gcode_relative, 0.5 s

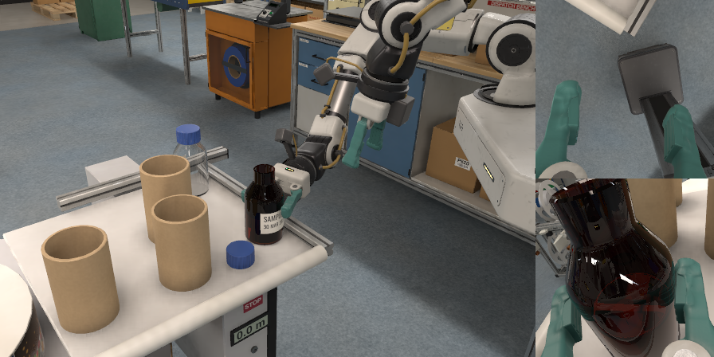R 520 80 1064, 48 87 -14, 88 -48 0, 72. L 366 149 1208, 15 -8 -98, -49 -87 0, 64. Camera 431 834 1516, 10 -88 -47, -99 -12 0

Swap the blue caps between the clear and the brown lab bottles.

T1 G91 G1 X0.0 Y0.0 Z0.0 A0.0 B0.1 C0.0 S55.0
